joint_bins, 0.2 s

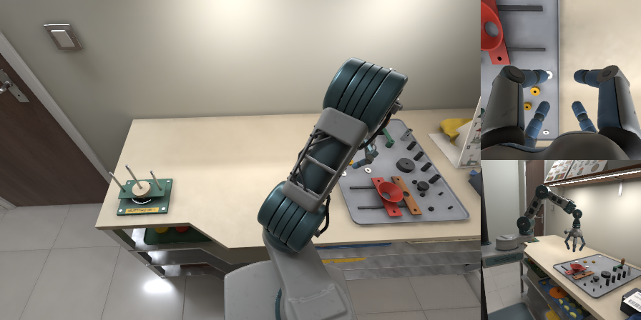R joints -14 57 23 103 0 55 -89, 501 -227 107, -1 1 -100, 70 71 0, 68, tips 0 -43 157, 43 0 157, 0 43 157, -44 0 157. Torso joints 585. Base. Head -3 52. Camera 16 159 730, 62 -3 -78, -5 -100 0

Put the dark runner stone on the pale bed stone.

152 116 149 102 128 134 116 108 128 128 128 128 128 128 128 128 128 128 128 128 128 128 128 128 128 128
